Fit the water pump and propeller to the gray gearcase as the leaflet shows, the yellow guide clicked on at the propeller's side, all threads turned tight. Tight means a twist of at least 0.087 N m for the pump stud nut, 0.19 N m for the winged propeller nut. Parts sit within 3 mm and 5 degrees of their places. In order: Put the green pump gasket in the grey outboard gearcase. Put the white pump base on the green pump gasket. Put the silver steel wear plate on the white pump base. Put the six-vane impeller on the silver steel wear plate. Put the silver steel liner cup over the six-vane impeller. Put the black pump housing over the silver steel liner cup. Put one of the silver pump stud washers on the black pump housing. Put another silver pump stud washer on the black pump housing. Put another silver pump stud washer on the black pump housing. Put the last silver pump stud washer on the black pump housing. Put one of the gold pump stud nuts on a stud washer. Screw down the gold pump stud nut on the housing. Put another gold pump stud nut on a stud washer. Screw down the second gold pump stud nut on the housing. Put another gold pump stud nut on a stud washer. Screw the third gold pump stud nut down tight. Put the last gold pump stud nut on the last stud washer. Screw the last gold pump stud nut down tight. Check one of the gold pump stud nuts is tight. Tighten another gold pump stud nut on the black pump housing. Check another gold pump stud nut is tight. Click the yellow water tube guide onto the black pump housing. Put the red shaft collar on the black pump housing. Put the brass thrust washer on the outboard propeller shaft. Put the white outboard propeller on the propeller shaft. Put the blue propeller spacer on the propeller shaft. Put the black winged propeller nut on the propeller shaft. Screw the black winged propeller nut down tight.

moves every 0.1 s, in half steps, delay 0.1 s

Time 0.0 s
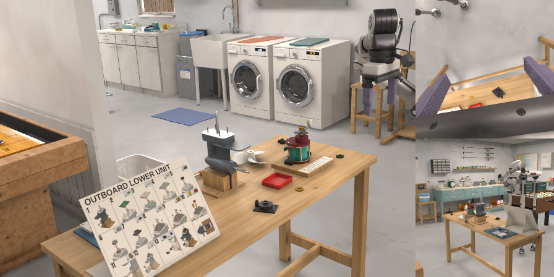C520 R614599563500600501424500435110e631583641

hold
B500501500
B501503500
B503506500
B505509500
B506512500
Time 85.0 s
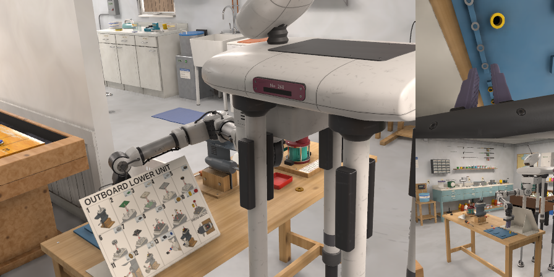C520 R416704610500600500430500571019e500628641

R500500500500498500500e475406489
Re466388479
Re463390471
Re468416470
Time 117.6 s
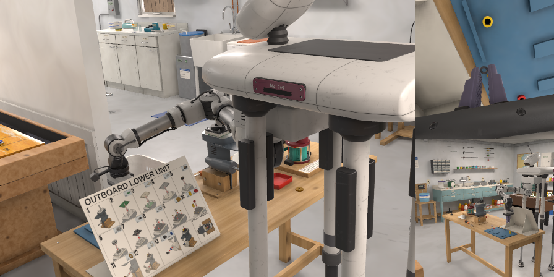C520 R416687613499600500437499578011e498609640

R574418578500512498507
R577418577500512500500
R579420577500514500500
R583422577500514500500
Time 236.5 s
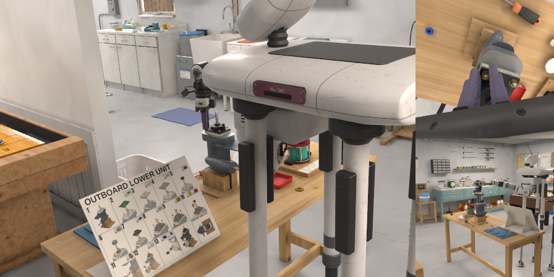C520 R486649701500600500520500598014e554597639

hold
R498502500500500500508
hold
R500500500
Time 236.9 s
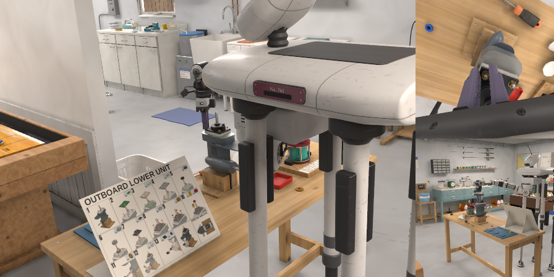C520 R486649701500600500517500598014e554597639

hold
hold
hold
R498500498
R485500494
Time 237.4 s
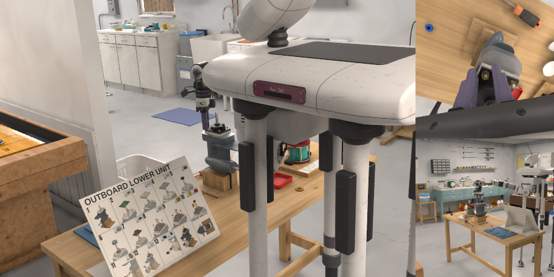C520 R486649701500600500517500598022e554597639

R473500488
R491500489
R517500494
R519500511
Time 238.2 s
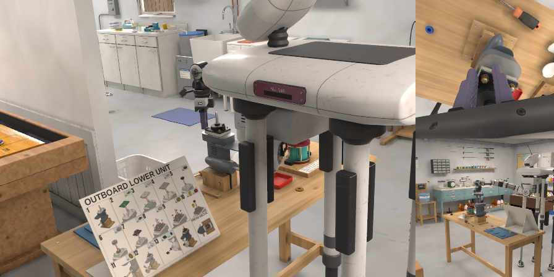C520 R484649701500600500517500598022e552598640

R522498489
R519500511
R507500523
R491500509
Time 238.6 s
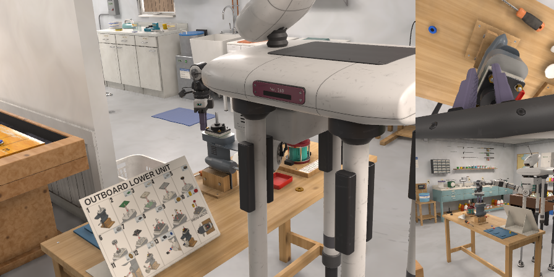C520 R485649699500600500517500599022e554597639

R481500487
R498500482
R520498488500500500492
R520500505
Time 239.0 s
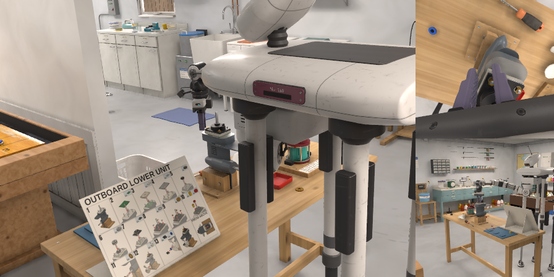C520 R483649699500600500517500598022e553597640

R508500513
R499500510
hold
R500502502
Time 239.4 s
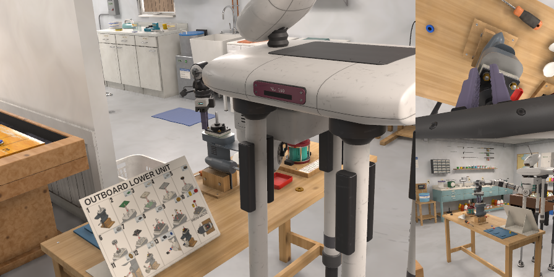C520 R485649701500600500517500599014e553597640

hold
hold
hold
R504500499500454500500
R509500495500416500486
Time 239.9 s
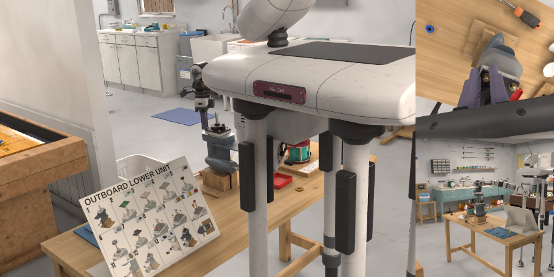C520 R485649701500600500517500598014e553597640

R507500495500430500500
hold
hold
hold
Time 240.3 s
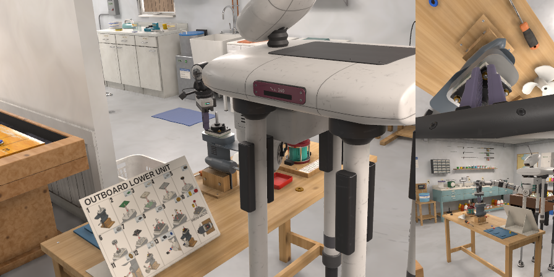C520 R486649700500600500476500597009e554599640

R500498502500500500500
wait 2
R500498502500532500500
R499498504500558500500
R499498504500546500500
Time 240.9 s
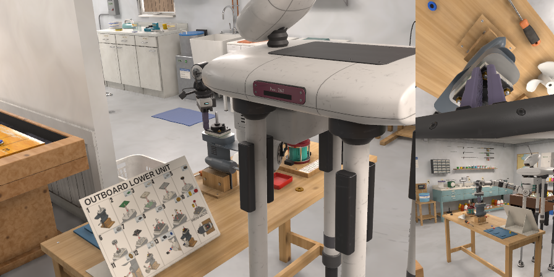C520 R486649700500600499490501599009e554599640

R500498502500518500500
hold
hold
R500498502502530500500
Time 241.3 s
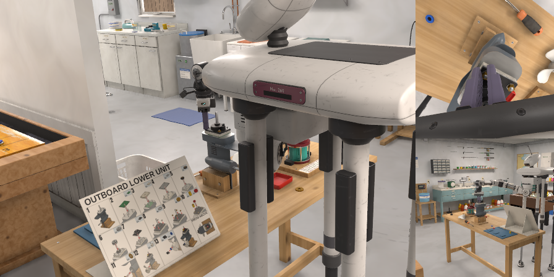C520 R486649700500600499504501600009e554598640

R499498504502556500500e497482496
R500498502500546500500
R500498502500520500500
hold
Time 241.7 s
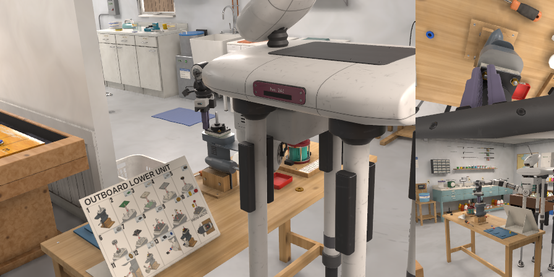C520 R486649701500600500531500595009e553596639

hold
R500498502500530500500
R500498502500556500500
R500498502500544500500
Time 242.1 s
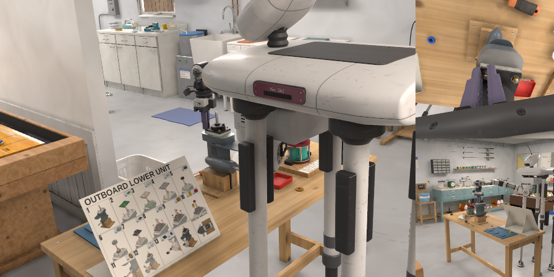C520 R487649701500600500544500590009e553596639

R500498500500518500500
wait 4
R498498500
hold
hold
R498498500500500500510
R498498500500500500505
hold
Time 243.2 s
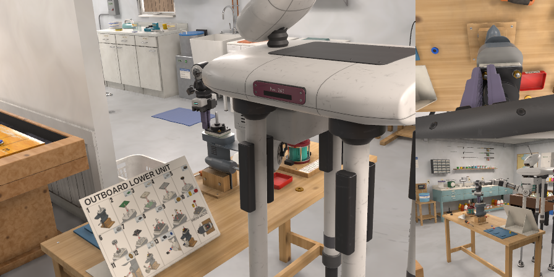C520 R487649701500600500556500583009e553595639

hold
hold
hold
R500500498500474500500
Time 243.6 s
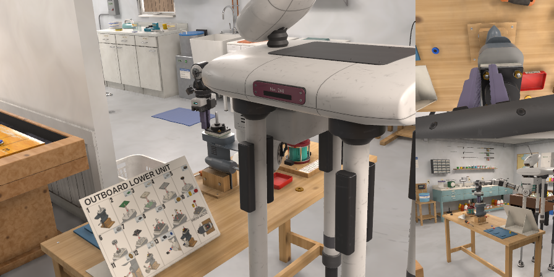C520 R486649701500600500556500583014e553595639

R501500496500430500500
R499500496500396500500
R501500496500384500500
R501500496500408500486
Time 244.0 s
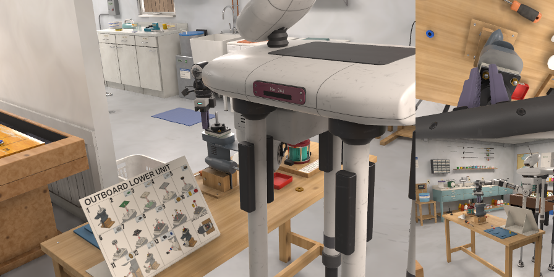C520 R486649700500600500518500598014e553596639

R500500498500452500500
hold
hold
R500500500500500500500
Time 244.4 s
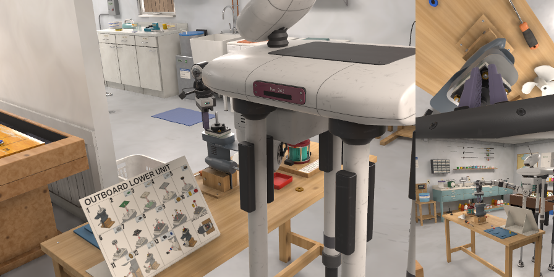C520 R486649700500600500476500597010e554598639

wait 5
R500502502
hold
hold
R499502504500532500500
R499502504500556500500
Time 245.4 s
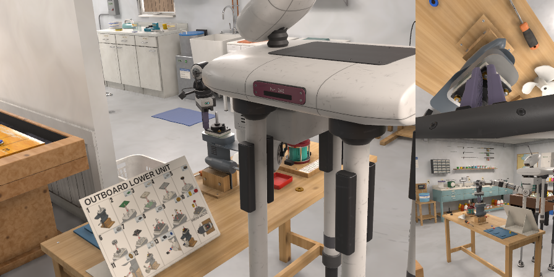C520 R486649700500600500477500597009e554598640

R499502504500546500500
R500502502500520500500
hold
hold
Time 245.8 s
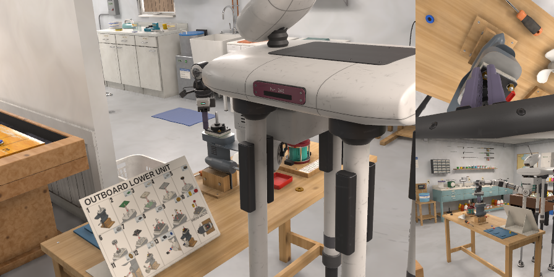C520 R486649700500600500504500600009e553597639

R502502502500530500500
R501502504500556500500
R502502502500546500500
hold
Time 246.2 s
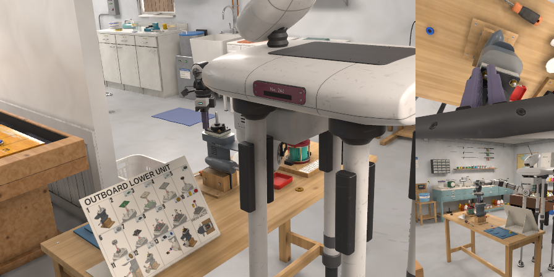C520 R486649701500600500528500596009e553596639

R500502500500504500500
hold
hold
R502502502500530500500
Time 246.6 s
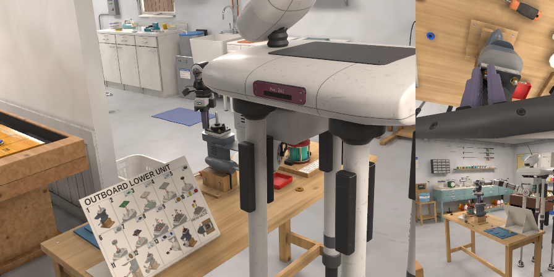C520 R486649701500600500531500595009e553596639

R502502502500556500500
R502502502500546500500
hold
hold
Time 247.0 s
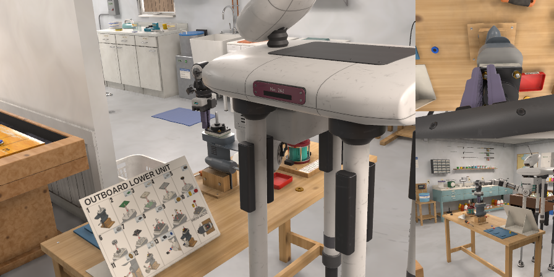C520 R486649701500600500556500583009e553595639

R500502500500500500500
hold
hold
R500502500500498500510
R500502500500498500505
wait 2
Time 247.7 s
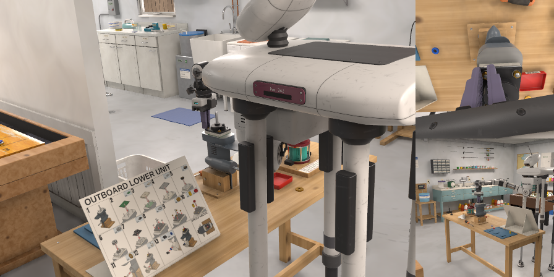C520 R486649701500600500556500583009e553595639

hold
hold
R500500498500492500500
R498500498500454500500
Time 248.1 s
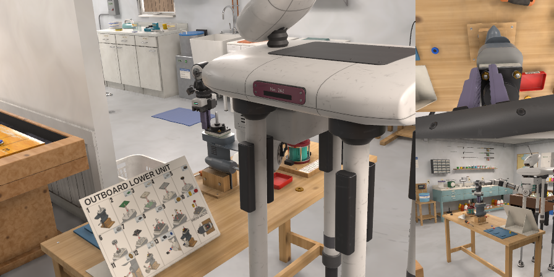C520 R487649701500600500556500583014e553595639

R498500498500418500500
R498500498500434500500
R500500498500472500500
hold
